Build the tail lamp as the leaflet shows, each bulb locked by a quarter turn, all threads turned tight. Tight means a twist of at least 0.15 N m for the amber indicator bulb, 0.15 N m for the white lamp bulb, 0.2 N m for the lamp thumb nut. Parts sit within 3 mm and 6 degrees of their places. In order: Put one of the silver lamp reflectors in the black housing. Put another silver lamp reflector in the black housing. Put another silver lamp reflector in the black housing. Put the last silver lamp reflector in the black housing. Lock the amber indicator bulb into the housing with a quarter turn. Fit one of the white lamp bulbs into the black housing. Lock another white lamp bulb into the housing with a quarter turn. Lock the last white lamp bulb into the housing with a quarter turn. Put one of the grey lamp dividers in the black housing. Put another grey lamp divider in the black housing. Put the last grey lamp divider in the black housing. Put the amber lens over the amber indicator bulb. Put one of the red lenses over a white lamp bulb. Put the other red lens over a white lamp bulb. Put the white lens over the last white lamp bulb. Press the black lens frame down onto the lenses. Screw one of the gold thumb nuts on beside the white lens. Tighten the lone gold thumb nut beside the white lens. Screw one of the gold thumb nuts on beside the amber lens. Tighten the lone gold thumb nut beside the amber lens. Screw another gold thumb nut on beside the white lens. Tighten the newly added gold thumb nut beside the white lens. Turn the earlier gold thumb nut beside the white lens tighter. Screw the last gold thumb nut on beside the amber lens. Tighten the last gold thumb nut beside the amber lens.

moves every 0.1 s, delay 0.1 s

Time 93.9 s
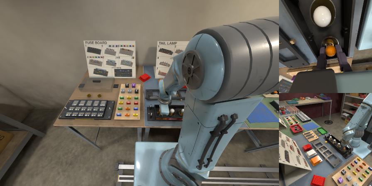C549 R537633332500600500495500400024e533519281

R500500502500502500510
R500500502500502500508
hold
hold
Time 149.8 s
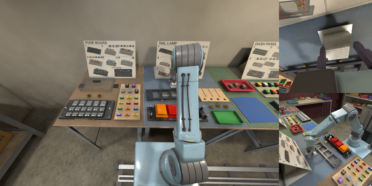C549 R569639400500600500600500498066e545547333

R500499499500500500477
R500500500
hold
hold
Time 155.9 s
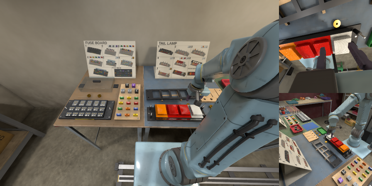C549 R575618340500600500600500500048e551517278

R472510545500498500500e484512540
R472510544500499500500
R475509539500499500500
R482507530
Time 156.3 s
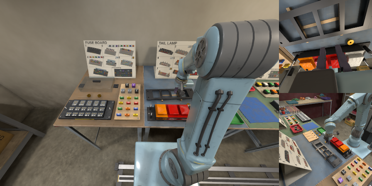C549 R563621360501600500600500502024e545522295

R489504518501499501500
R495501507
R500500501
hold
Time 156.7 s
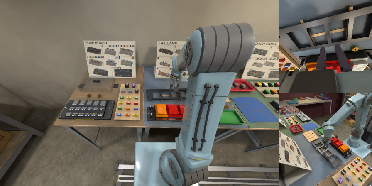C549 R559623367500600500600500503024e542525302

hold
R500507502
R500515504
R500522505
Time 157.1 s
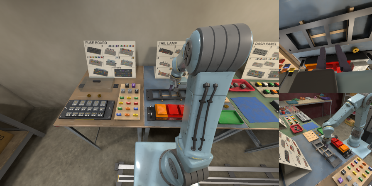C549 R559625367500600500600500503024e542525303

R501525505
R500523504
R501518502
R502513500500500499500
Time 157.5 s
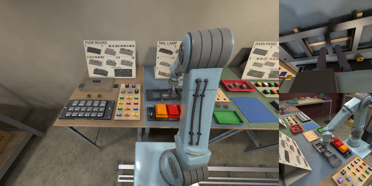C549 R559635369500600500600500503024e542529310

R503510500
hold
R501502500
hold
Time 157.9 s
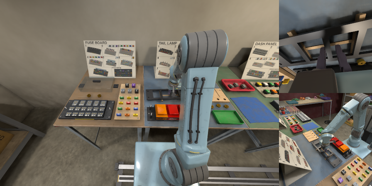C549 R560638369500600500600500503024e542530313

R500500500500500500476
hold
hold
hold
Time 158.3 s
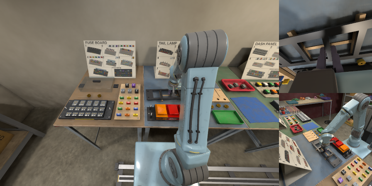C549 R560639369500600500600500503013e542530313

hold
hold
R499494500
R499484500
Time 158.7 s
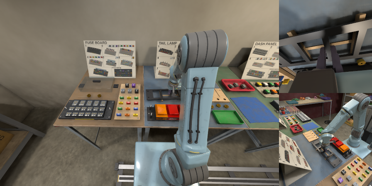C549 R560638369500600500600500503013e542530313

R500469498
R501455495
R501456482500501500500
R502471465
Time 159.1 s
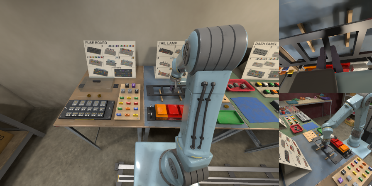C549 R560623367501600501600499503013e542526305

R503486452500502500500
R503494446
R502498445499502500500
R502500445499502500500
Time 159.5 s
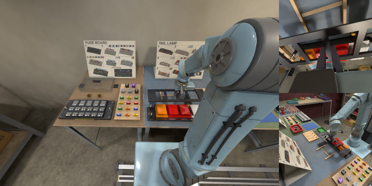C549 R561618346500600501600500501013e546518284

R502504454499502500500
R502509469
R501510485
R500505494
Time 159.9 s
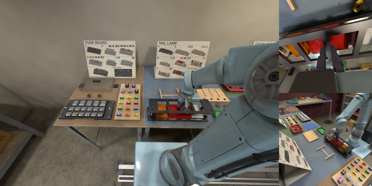C549 R561620329500600500600500498013e551516268

hold
R500500500
hold
R500502500
R500506501
R500508501
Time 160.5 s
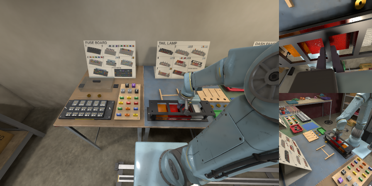C549 R561621328500600500600500498013e551516269

R500508501
R500507500
R500506500
R500504500
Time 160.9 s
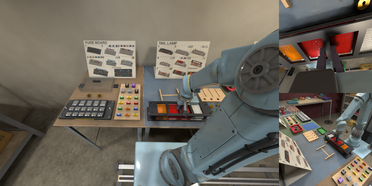C549 R561625329500600500600500498013e550516272

R500502500
hold
hold
R500501500500500501511
hold
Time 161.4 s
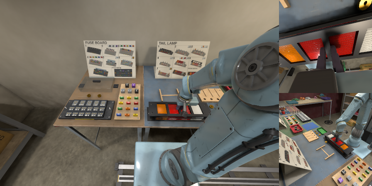C549 R561626329500600500600500498013e549516273

R500501500500500500500
hold
R499496500
R498488500
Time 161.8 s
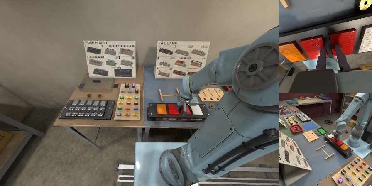C549 R561626329500600500600500498024e549516273

R507482501500498500500
R523481503500493500500
R537487505500489500500
R546496505500487500500
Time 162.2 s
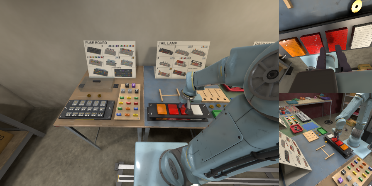C549 R565620329500600500600500503024e551516268

R550502506500486500511
R551503506500486500500
R551503506500486500500
R552503506501485500500
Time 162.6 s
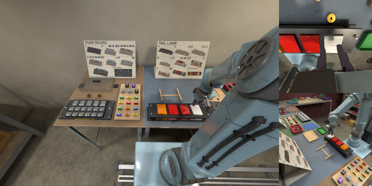C549 R586619331500600500597500523033e553517277

R552503506501485500500e513509534
R551503506500485500500
R551504507500485499500
R551503506501486499500
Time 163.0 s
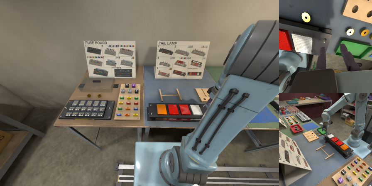C549 R609620334499600500590501544035e559521292

R551503506501486500500
R551503506500486500500
R551503506500486500500
R550503506501486500500
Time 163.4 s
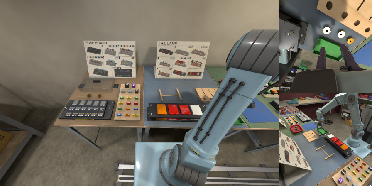C549 R631622336500600500578501562035e571527302

R543503505501488499500
R532502503500491499500
R519500502500494500500
R508500501
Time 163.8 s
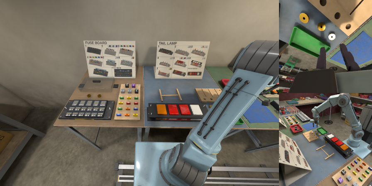C549 R650623338500600500566500575035e584534307

hold
hold
hold
hold
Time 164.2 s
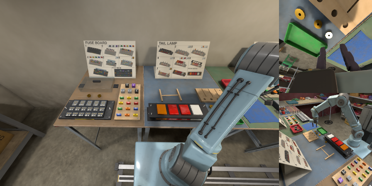C549 R652623338499600500564501577035e586535308

R499509500
R498519500e501506508
R498528500
R498530500
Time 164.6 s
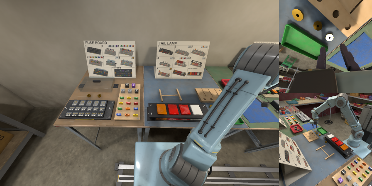C549 R651628338499600500564500577035e587536309

R499528499500500499500
R499523501
R500517502
R502512502
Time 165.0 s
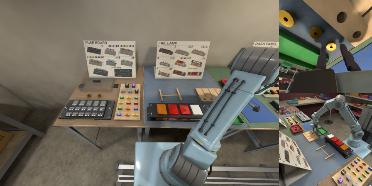C549 R651640339500600500564500577035e589540313

R501506501
hold
hold
R500499500500500500479
